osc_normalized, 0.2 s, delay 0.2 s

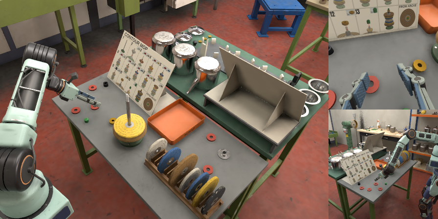R 561 352 76, 61 -35 -71, -27 -93 23, 66. Base. Camera -34 -514 1046, 57 40 -71, 61 -79 4

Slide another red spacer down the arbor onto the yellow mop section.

[0.020, 0.042, -0.021, 0.118, -0.001, -0.036, 0.05, 0.000, 0.000, 0.000]
